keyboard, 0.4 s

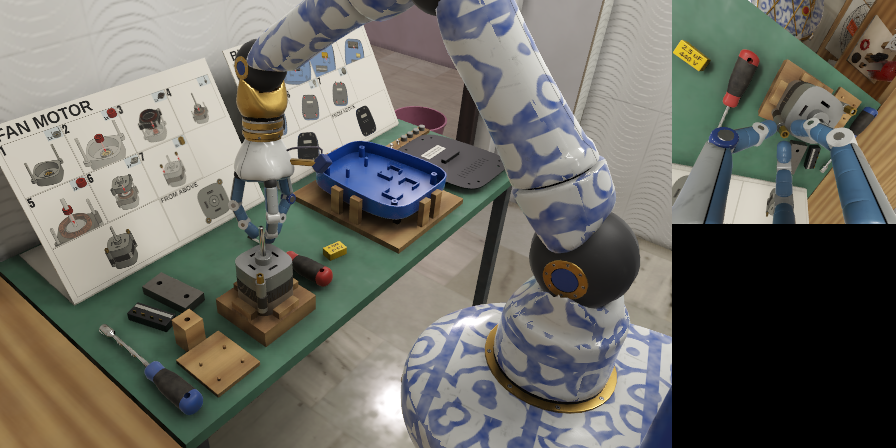R -101 557 757, 0 97 -23, -65 -18 -74, 20, tips 0 -18 146, 16 9 146, -16 9 147. Base. Camera 682, 1 58 81, 100 -1 0

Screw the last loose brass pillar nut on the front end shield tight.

> f3 q13 j3 x12 thumb 0 6 0 index -5 -3 0 middle 7 -4 0
